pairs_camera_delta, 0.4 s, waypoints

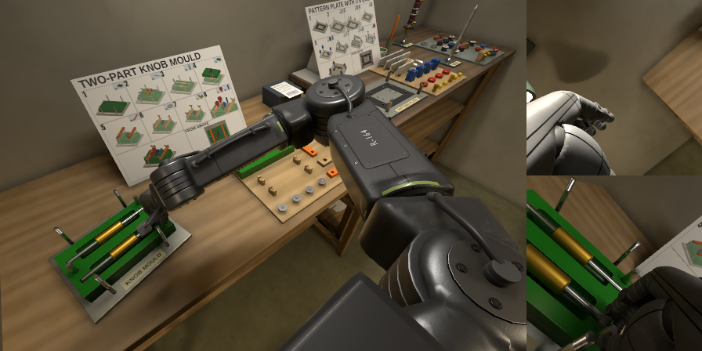R -234 100 565, -4 69 72, -81 -45 38, 4, tips 12 30 104, 20 46 105, 5 48 105, -9 36 47, -18 35 42. L -531 106 164, 0 70 72, 62 56 -55, 81, tips 13 10 103, 18 -89 104, 3 -90 105, -11 -90 102, -24 -88 86. Base. Head -38 46. Camera 537, 0 -70 -72

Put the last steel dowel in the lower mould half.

R: position x=+1 y=-2 z=-2 rotation rx=+0.1 ry=-11.7 rz=-11.5 grip=-4 thumb thumb_x=+1 thumb_y=+10 thumb_z=-3 index index_x=+0 index_y=-4 index_z=-2 middle middle_x=+0 middle_y=-6 middle_z=-3 ring ring_x=+0 ring_y=+0 ring_z=+0 little little_x=+0 little_y=+0 little_z=+0 | L: position x=+0 y=+0 z=+0
